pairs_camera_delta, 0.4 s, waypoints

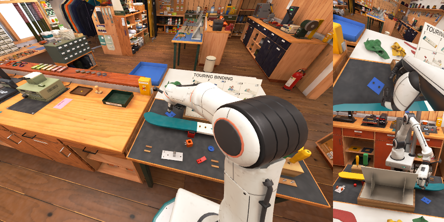R 47 -17 863, -19 59 79, 61 -55 56, 13, tips 24 42 155, 25 91 156, 9 62 105, -14 57 93, -30 55 85. Base. Camera 700, 0 -71 -70

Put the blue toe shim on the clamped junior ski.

position x=-19 y=+13 z=+77 rotation rx=-3.9 ry=+9.7 rz=+3.9 grip=+19 thumb thumb_x=-3 thumb_y=-13 thumb_z=+6 index index_x=-3 index_y=+13 index_z=+6 middle middle_x=+0 middle_y=+0 middle_z=+0 ring ring_x=+0 ring_y=+0 ring_z=+0 little little_x=+0 little_y=+0 little_z=+0 | base forward=+0 left=+0 turn_left=+0.0
